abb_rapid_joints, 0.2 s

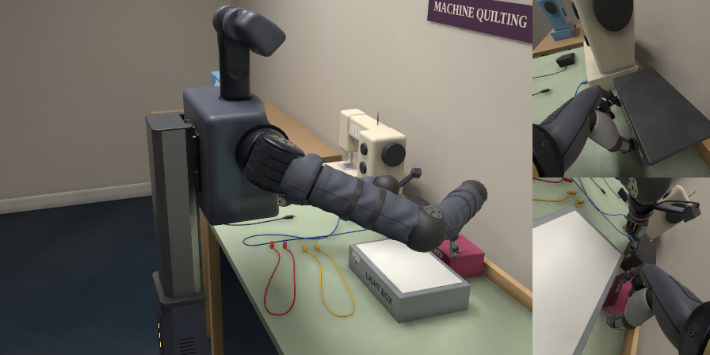R joints 65 30 -74 72 96 -58 -61, 596 -88 108, 13 0 -99, 1 100 0, 48, tips 15 4 124, 15 89 125, 6 44 74, -10 40 66, -21 39 60. L joints 32 7 -42 83 -22 -104 127, 601 159 78, 49 0 -87, -3 -100 -1, 51, tips 17 0 124, 15 -88 125, 6 -43 74, -10 -40 66, -21 -39 60. Torso joints 796. Base. Camera -318 -1367 894, 28 89 -36, 95 -31 -1
T_ROB_R: MoveAbsJ [64.5,30.0,-74.3,72.0,95.9,-58.2,-60.8], vmax, fine, tool0;
T_ROB_R: g_MoveTo 48.0;
T_ROB_R: Set_thumb [14.8,3.6,123.7];
T_ROB_R: Set_index [15.0,89.5,125.0];
T_ROB_R: Set_middle [6.2,43.8,74.0];
T_ROB_R: Set_ring [-9.8,40.1,66.1];
T_ROB_R: Set_little [-21.4,39.1,59.5];
T_ROB_L: MoveAbsJ [31.8,7.0,-41.5,83.5,-21.5,-104.1,127.3], vmax, fine, tool0;
T_ROB_L: g_MoveTo 50.8;
T_ROB_L: Set_thumb [17.2,0.1,123.8];
T_ROB_L: Set_index [14.9,-88.2,125.5];
T_ROB_L: Set_middle [6.5,-43.1,74.2];
T_ROB_L: Set_ring [-9.6,-40.1,65.8];
T_ROB_L: Set_little [-21.2,-38.9,59.7];
Set_torso [796.1];
Set_base [0.0,0.0,0.0];

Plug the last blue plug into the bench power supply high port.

T_ROB_R: MoveAbsJ [64.6,29.1,-74.3,70.6,96.1,-58.4,-61.4], vmax, fine, tool0;
T_ROB_R: Set_thumb [14.8,4.1,123.5];
T_ROB_R: Set_index [14.8,89.2,124.9];
T_ROB_R: Set_middle [6.2,43.8,74.1];
T_ROB_R: Set_ring [-9.8,40.1,65.8];
T_ROB_R: Set_little [-20.7,38.9,59.1];
T_ROB_L: MoveAbsJ [32.5,7.2,-40.4,82.0,-21.3,-102.5,128.1], vmax, fine, tool0;
T_ROB_L: g_MoveTo 35.9;
T_ROB_L: Set_thumb [36.2,-12.9,122.8];
T_ROB_L: Set_index [18.4,-92.0,125.7];
T_ROB_L: Set_middle [6.5,-43.4,73.4];
T_ROB_L: Set_ring [-9.6,-40.1,65.4];
T_ROB_L: Set_little [-21.0,-38.9,59.8];
Set_base [-0.2,0.0,0.0];
